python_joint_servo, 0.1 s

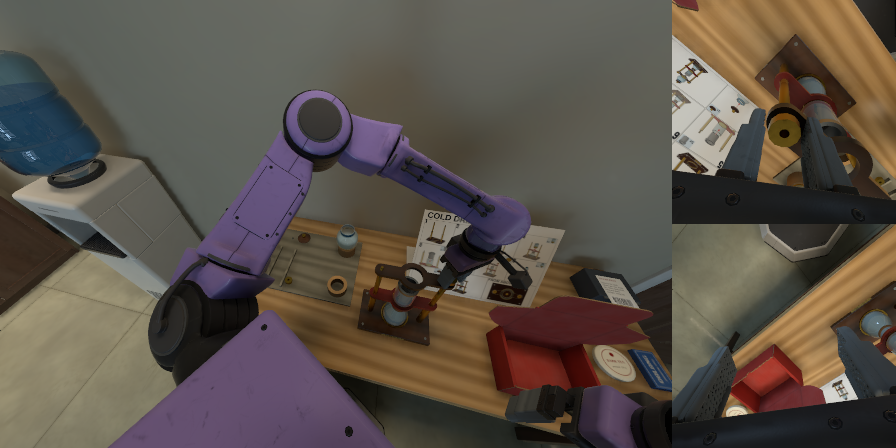R joints 151 57 62 142 -20 -100 105, 281 -159 414, 0 0 -100, 0 100 0, 94. L joints 124 13 54 93 -34 -77 147, 491 31 304, 0 0 -100, -90 44 0, 35. Torso joints 818. Base. Head 43 48. Camera 108 54 793, 49 46 -74, 68 -73 0
right.servo_j([2.637, 0.997, 1.080, 2.481, -0.353, -1.748, 1.839])
right.gripper.move(0.094)
left.servo_j([2.156, 0.235, 0.935, 1.624, -0.588, -1.344, 2.564])
left.gripper.move(0.035)
torso.move(0.818)
base.move(0.000, 0.000, 0.000)
head.move(0.751, 0.836)

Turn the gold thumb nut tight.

right.servo_j([2.636, 0.996, 1.080, 2.480, -0.354, -1.748, 1.839])
left.servo_j([2.106, 0.267, 0.996, 1.624, -0.637, -1.396, 2.287])
left.gripper.move(0.022)
